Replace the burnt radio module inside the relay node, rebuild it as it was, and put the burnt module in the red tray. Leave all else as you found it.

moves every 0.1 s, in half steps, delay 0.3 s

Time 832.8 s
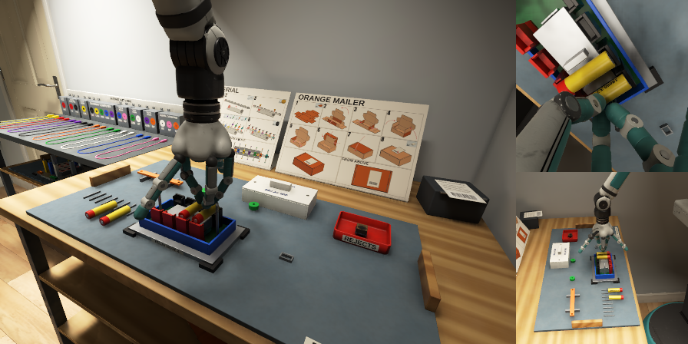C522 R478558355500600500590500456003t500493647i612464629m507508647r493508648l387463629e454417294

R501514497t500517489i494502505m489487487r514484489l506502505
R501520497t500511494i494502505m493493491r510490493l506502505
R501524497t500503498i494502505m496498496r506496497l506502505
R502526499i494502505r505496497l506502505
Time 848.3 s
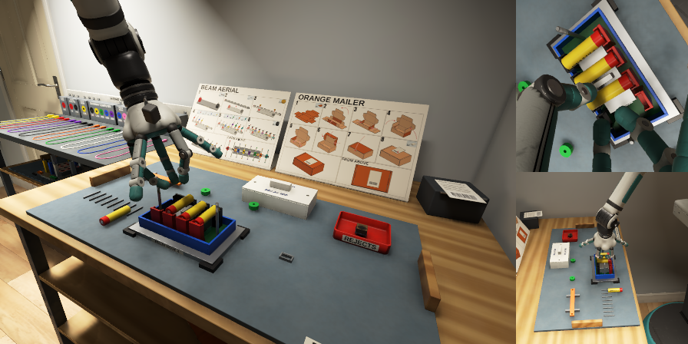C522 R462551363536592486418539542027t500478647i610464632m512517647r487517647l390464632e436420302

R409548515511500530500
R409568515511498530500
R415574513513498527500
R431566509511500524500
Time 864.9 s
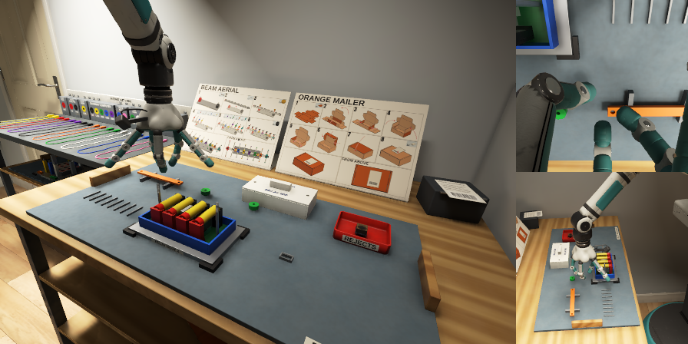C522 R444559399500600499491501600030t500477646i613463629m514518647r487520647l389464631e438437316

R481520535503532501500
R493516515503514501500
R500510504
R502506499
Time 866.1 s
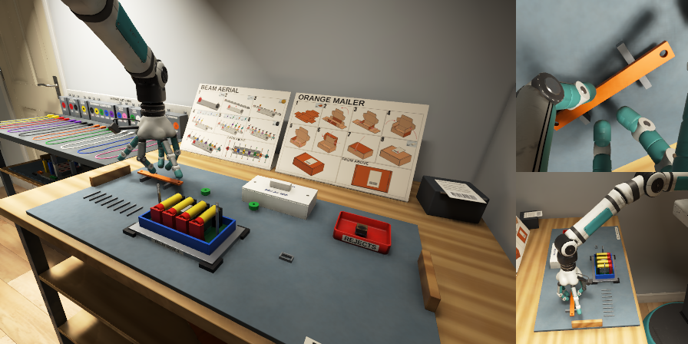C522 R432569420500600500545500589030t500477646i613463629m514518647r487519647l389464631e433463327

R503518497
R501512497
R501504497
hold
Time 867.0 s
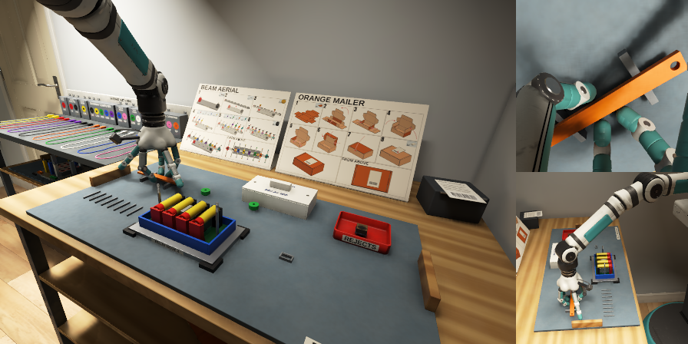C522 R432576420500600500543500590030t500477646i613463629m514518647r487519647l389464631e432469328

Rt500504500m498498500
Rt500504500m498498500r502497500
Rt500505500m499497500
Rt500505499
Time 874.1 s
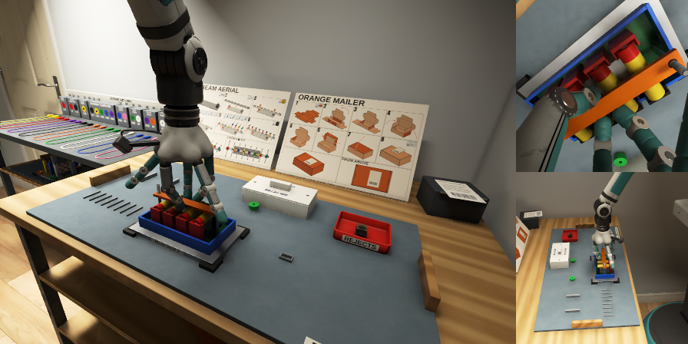C522 R468561360499600500546500589020t500483650i613463629m511515649r490516649l389464631e451419298

R501488497t500496500m503504500r496505500l501500501
R501480497t500493498m503504499r496505499l499500499
R499466498t500493497m503505498r495505498
R499454498t500494497m503505498r496504498l497499497
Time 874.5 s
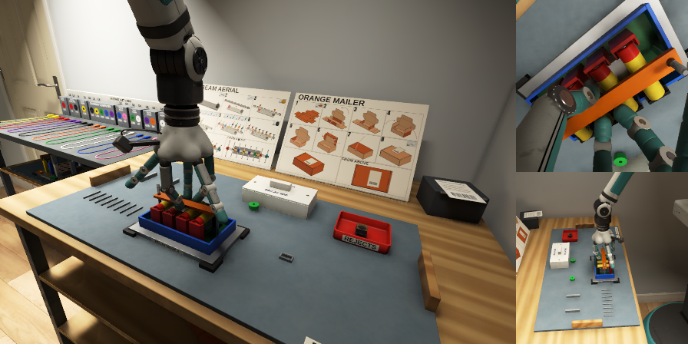C522 R468561360499600500546500589023t500482650i613463629m512516649r489517649l390464631e451419298

R501460497m502503498r498502499
R501474497m500500499r499500500l497499497
R502486499r501499500
hold
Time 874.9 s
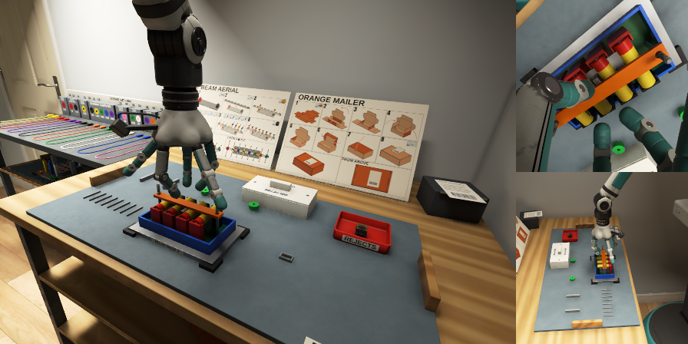C522 R468553360499600500546500589037t500474647i613463629m516522647r484522646l390464632e449415295

Rt500501500r501499500l497499497
hold
hold
R504498500
R510498505
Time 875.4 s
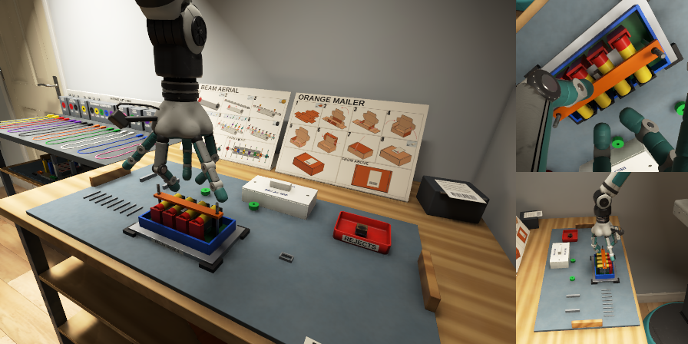C522 R468551360499600500546500589036t500474647i613463629m515521646r485521647l389464631e449414293

R528500517
R546504530
R566508545
R583510556500498500500
R592512563
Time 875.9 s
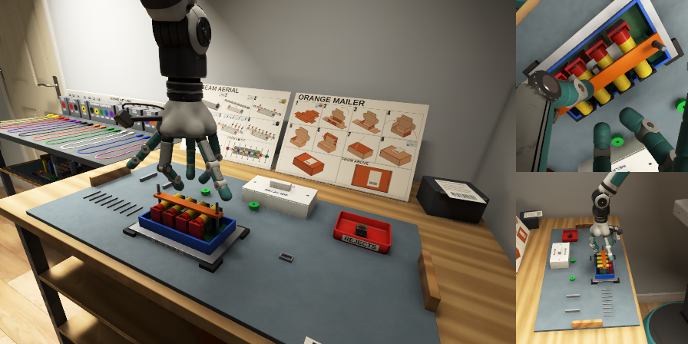C522 R471551362499600500546500589036t500474647i613463629m515521646r485521647l389464631e450415294

R598514566
R598514567501500497500
R596514566501498497500
R590514562
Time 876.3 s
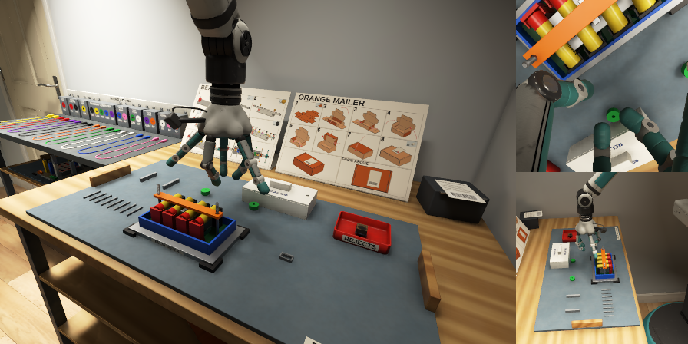C522 R488553374498600500545501589036t500474647i613463629m515521646r485521647l389464631e459425302

R583514556
R565510546
R546508532
R524506519
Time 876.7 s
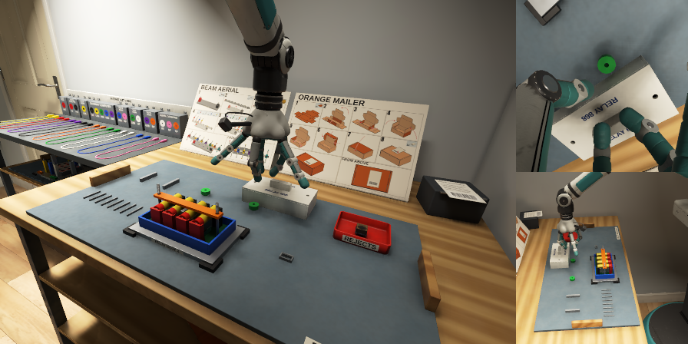C522 R509557389499600499544501590036t500474647i613463629m515521646r485521647l389464631e469443311

R509506507
R503504501
R501504497
R499502498
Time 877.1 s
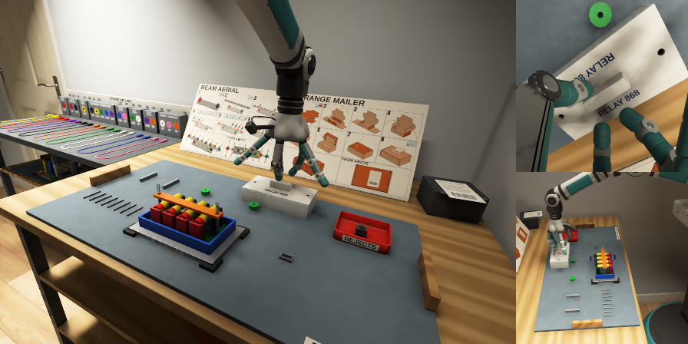C522 R520560397499600499544501590036t500474647i613463629m515521646r485521647l389464631e474458314

hold
hold
hold
hold
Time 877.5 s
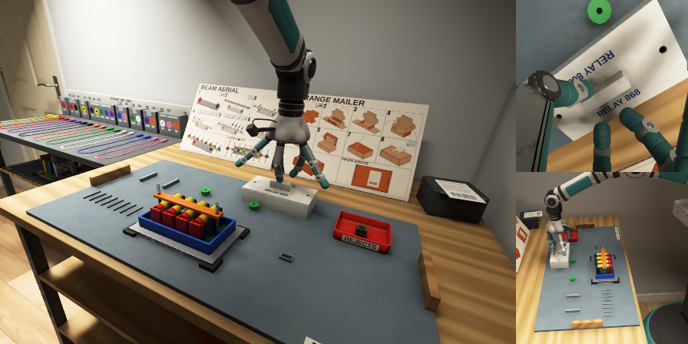C522 R520561397499600500544500590036t500474647i613463629m515521646r485521647l389464631e475459315

hold
hold
R497498497
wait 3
R497502499
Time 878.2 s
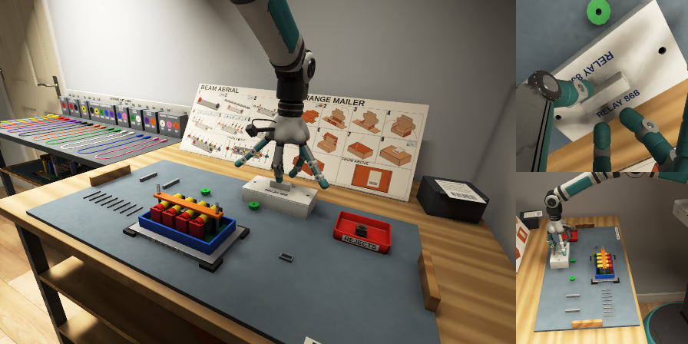C522 R520561397499600500544500590036t500474647i613463629m515521646r485521647l389464631e474459315

R494504502
R494510502
R497516499
R499518498
R501516497
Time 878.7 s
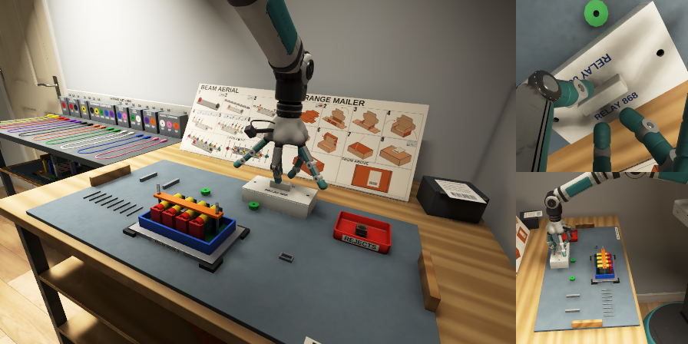C522 R519562398499600500544500590036t500474647i613463629m515521646r485521647l389464631e474459315

R499514498
R499510498
R499504498
hold
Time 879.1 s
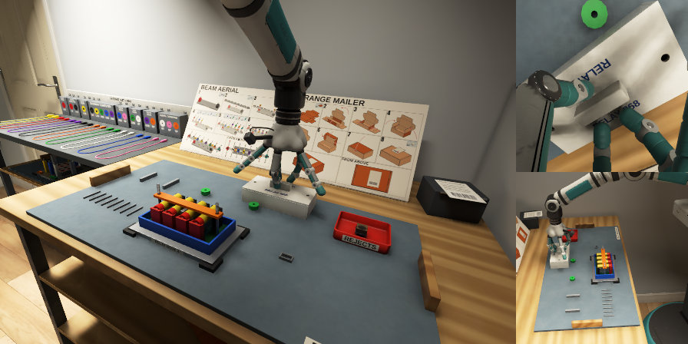C522 R519566398499600500544500590036t500474647i613463629m515521646r485521647l389464631e474462316

hold
Rt500502500m499499500r501499500l498499498
Rt500505500m498497500r503496500
Rt500505500m498497500
Rt500505500m497496500r503496500l499500499
Rt500505500m497496500r503496500
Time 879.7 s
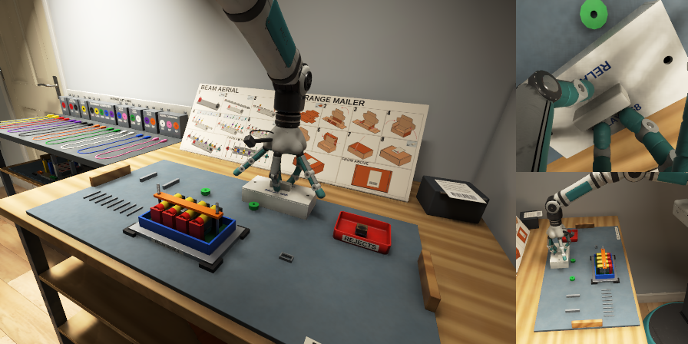C522 R519567398499600500544500590035t500475647i613463629m515521646r485521647l389464631e475463316

Rt500505500m497496500r503496500
Rt500505500m497496500r503496500
Rt500500499m497496500r503495500
Rt500499500m497496500r503495500
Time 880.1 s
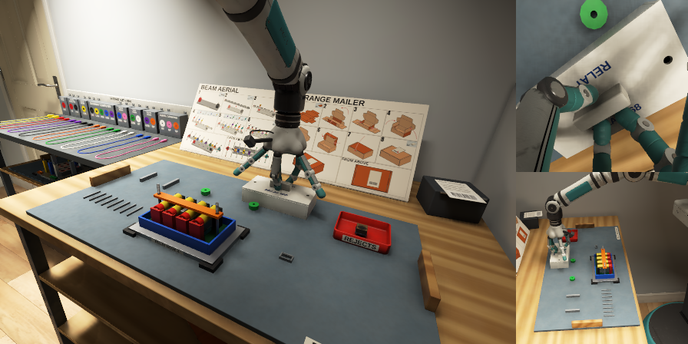C522 R519567398499600500544500590024t500481647i613463629m512517646r488517647l388464630e475463316

Rt500502499m500499499r501498499
R499498496t500512495i498501501m497495496r504494495l500500499
Rt500520489i496502504m493490492r508489491l503501502
Rt500522486i493502506m490485489r510484488l505502504
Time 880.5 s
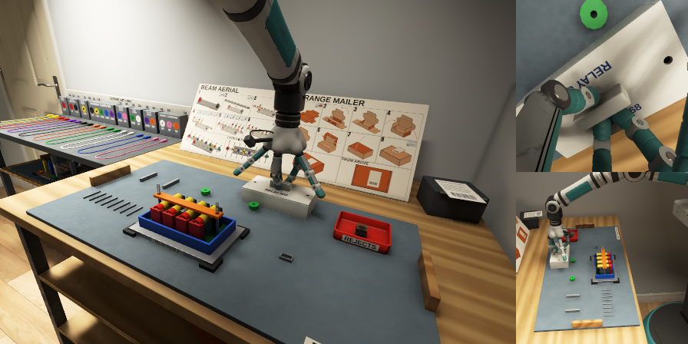C522 R519567398499600500544500590017t500482647i613463629m509513647r491513648l389464631e475463316

R499490498i493502505m491485490l505502504
R499482498t500520487i494502505l503501503
R499470498i494502504m492485490r508484489l501500501
R499462496i494502504l501500500
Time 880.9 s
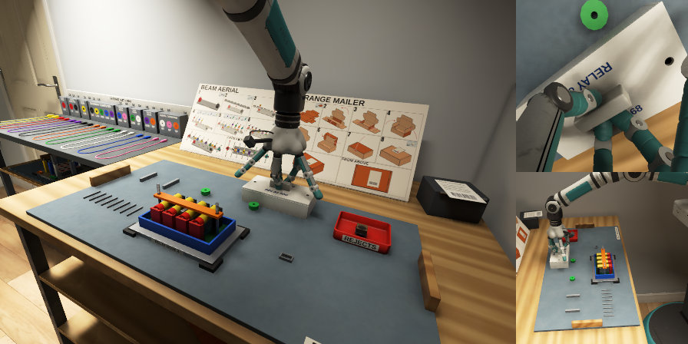C522 R519567398499600500544500590013t500486646i608465634m508512645r493512646l395466636e474463316

R493460492
R484464487i495502503m493485490l502500501
R466464472i495502503l505501503
R445460457
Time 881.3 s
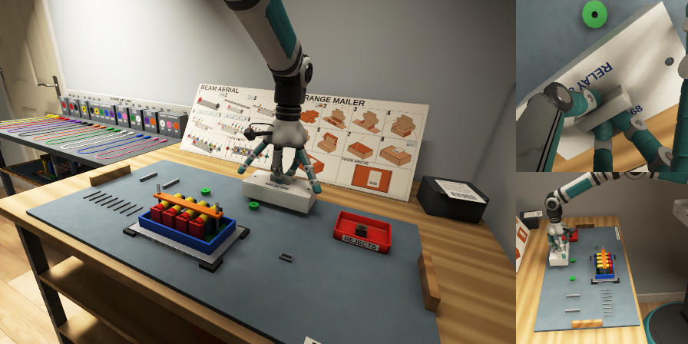C522 R519562398499600500544500590012t500486646i600468640m508512645r493512646l399467640e474459315

R425452443i496501502r507483489l504502502
R412446433
R405444429m493485491l503501501
R405446429i498501501l504501502
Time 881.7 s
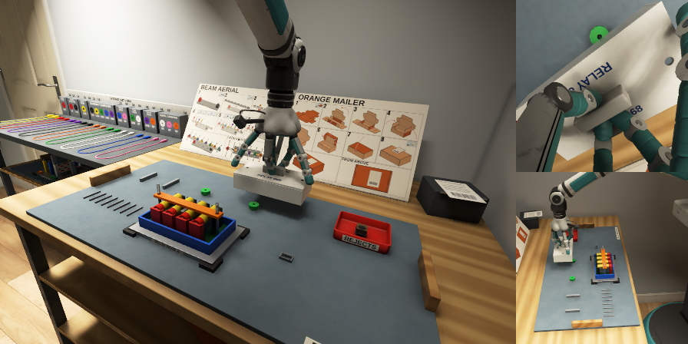C522 R512554392500600500544500590012t500486646i594470643m508512645r493512646l404468642e470445311

R405450429
R407456429
R415474434
R427492444i498500500m494484490r506483489l502501500
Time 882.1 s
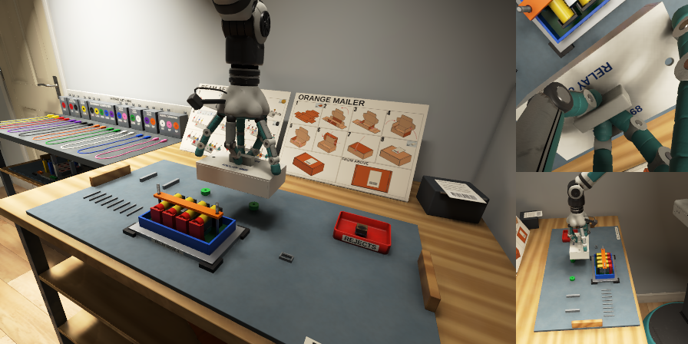C522 R491543378500600501544499590012t500486646i592470644m508512645r493512646l408470644e458423300

R446506460
R467514476
R486526486
R498534494
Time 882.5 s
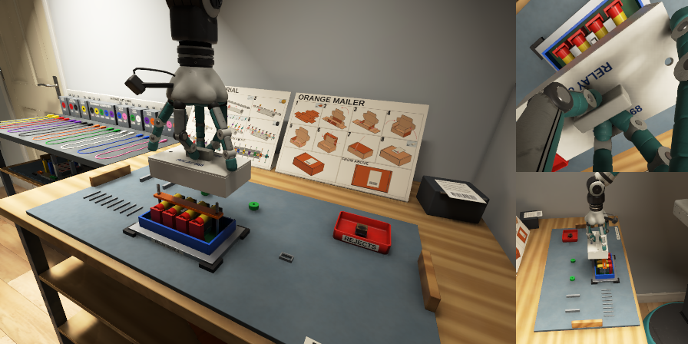C522 R473538364500600500544500590012t500486646i590471645m508512645r492512646l410471645e448411288

R501536497
R501534497
R500528496
R501520497
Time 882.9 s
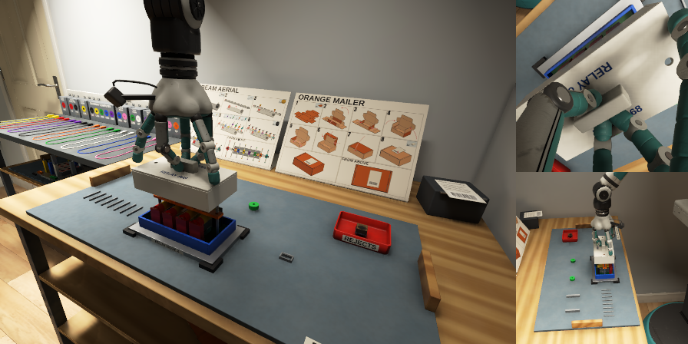C522 R468543361500600500544500590012t500486646i589471645m508512645r492512646l412471645e447411289

R501512497m495484491r505482490
R501506497
hold
R501498497
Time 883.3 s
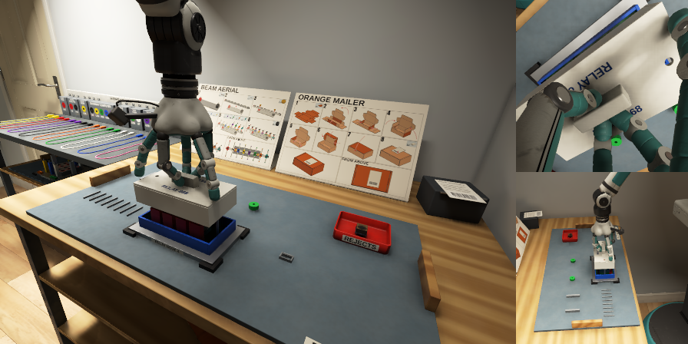C522 R468550361499600500544500590012t500486646i589471645m508512645r492512646l412471645e448414293

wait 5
Rm496484491r505482489
hold
hold
R503502497499500503500
R503506497499498503500
R503506497498498501500
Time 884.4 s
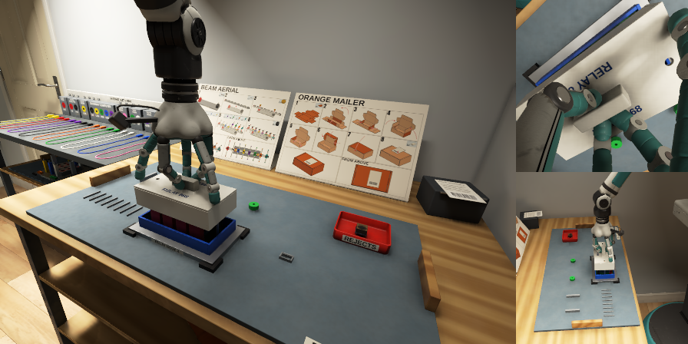C522 R468551360499600500544500590012t500486646i589471645m508512645r492512646l412471645e449414293

R501506497
R499508498
R501506497
R502502499m497484491r504482489
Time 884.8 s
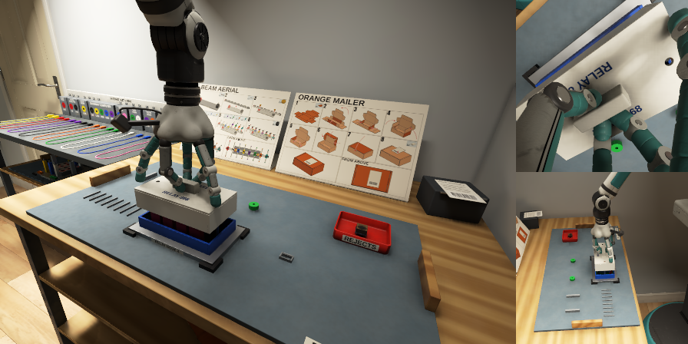C522 R468553360498600498543502590012t500486646i589471645m508512645r492512646l412471645e449415294

R501500497
R501500497
hold
hold
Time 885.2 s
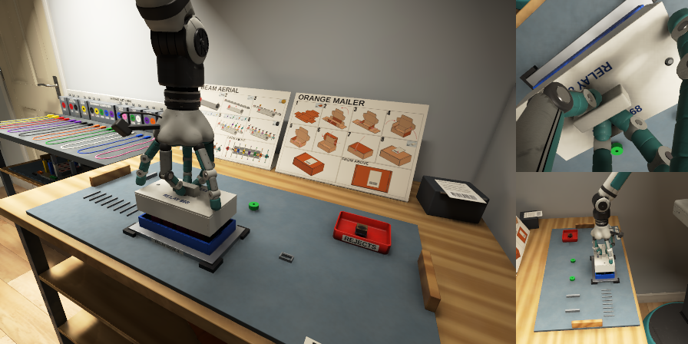C522 R468554360499600498543502590012t500486646i589471645m508512645r492511646l412471645e450416295

hold
R501500497
R501504497
R501512497
R501516497
R501512497
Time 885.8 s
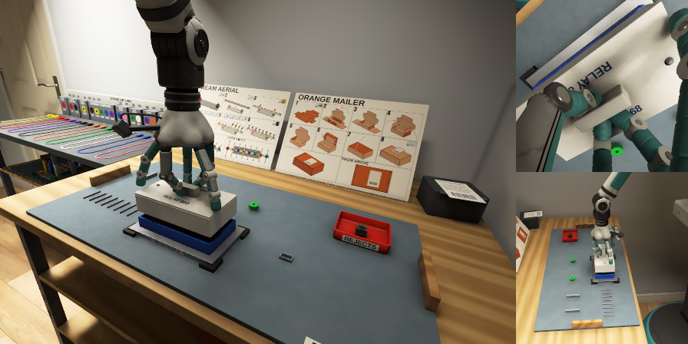C522 R468555360499600499543502590012t500486646i589471645m508511645r492511646l412471645e450416296

R502506499
hold
Rt500521486m498484492r503482490
hold
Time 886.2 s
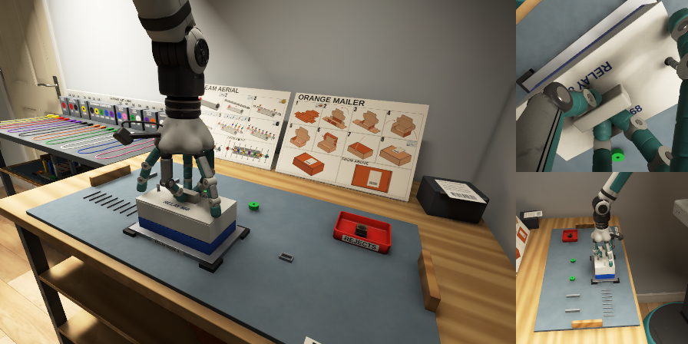C522 R468558360498600498543502590012t500486646i589471645m508511645r492511646l412471645e450418297

hold
R499502496t500515491m497490495r504488494
Rt500497501i499500501m509507504r492505503l500500501
Rt500463508i498501501m526530507r472533508l502500501
R501500497t500438505i497501502m536548506r461552504l503501502
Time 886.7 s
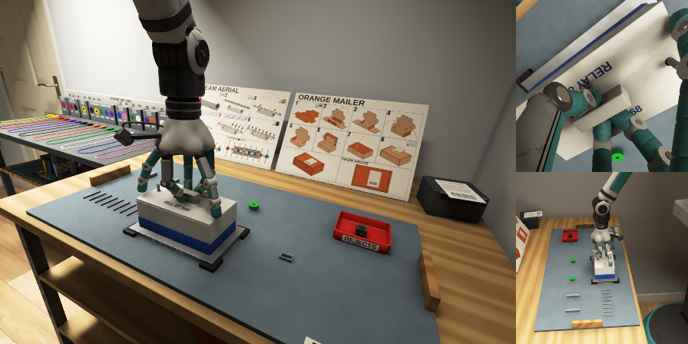C522 R468558360498600499543502590012t500485646i589471645m508511645r492511646l412471645e450418298

Rt500435498m536552499r463554499
Rr473541496
Rt500482494m514521493r482526492
Rr492511496
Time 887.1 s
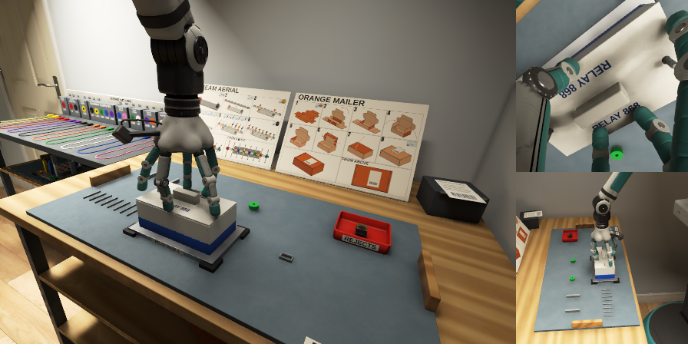C522 R468557360499600499543501590092t500439654i587472646m533542654r471538653l413472646e450418297

Rt500497499r497505498
Rr499501500
Rm500501500
R502494499t500506500i496501500m497497500r502497500l504501500
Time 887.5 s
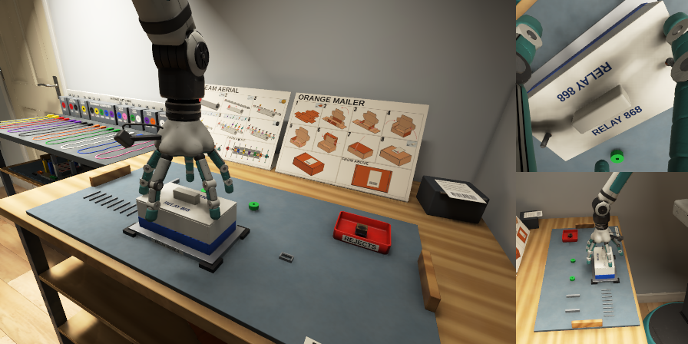C522 R468559361499600498543502590158t500411647i586472647m552572647r447573647l414472647e450418298

R501488497t500510500i493502500m495494500r504494500l507502500
R501478497t500511500i491503500m494492500r506492500l509503500
R501464497t500509500i491503500m494492500r506492500l509503500
R502454499t500506500i490503500m494492500r506492500l509503500
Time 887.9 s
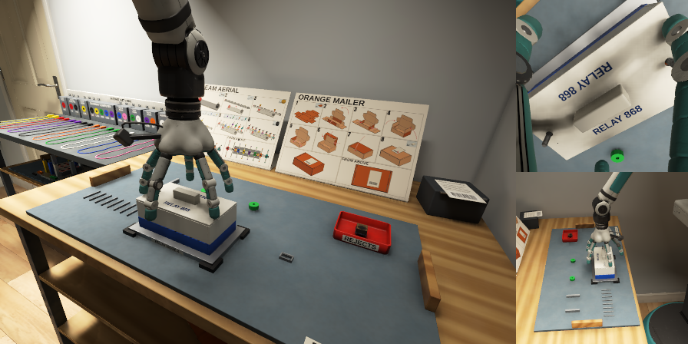C522 R468558360499600498543502590158t500414647i583473647m551570647r448571647l417473647e450418298

R502450499500498500500t500505500i490503500m494491500r506492500l510503500
R508458503500490500500t500505500i490503500m494491500r506492500l510503500
R519474512500478500500t500506500i490504500m493491500r506492500l510503500
R535488523500462500500t500506500i490504500m493491500r506491500l510503500
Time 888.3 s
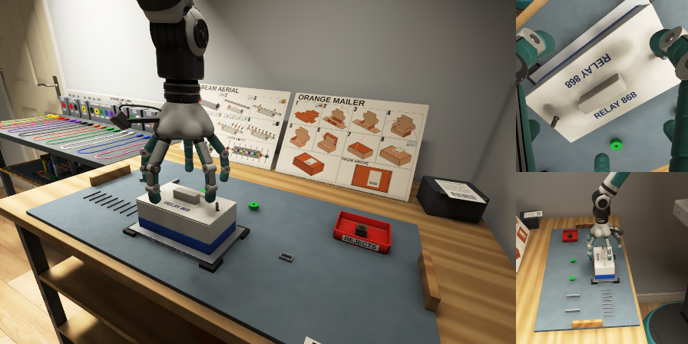C522 R468550360499600499543502590133t500425647i571477647m543560647r456561647l429477647e449415294

R550496537500442500500t500507500i490504500m493491500r506491500l510503500
R562500545502428499500t500508500i490503500m493491500r506491500l510504500
R570504550502418499500t500508500i489503500m493491500r507491500l511504500
R574510553502414499500t500509500i489503500m493490500r507491500l511504500
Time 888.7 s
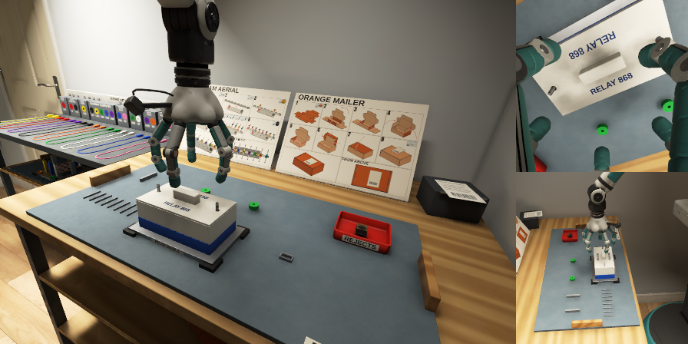C522 R474545365499600498522502598111t500433647i559481647m535549647r463550647l441481647e450414293

R574520553502414499500t500508500i489504500m493490500r507491500l511503500
R569526551502418499500t500509500i489504500m493490500r507491500l511503500
R559528544502428499500t500510499i489504499m493490499r507491499l511504499
R544530532502444499500t500511499i489504499m493491499r507490499l511504499
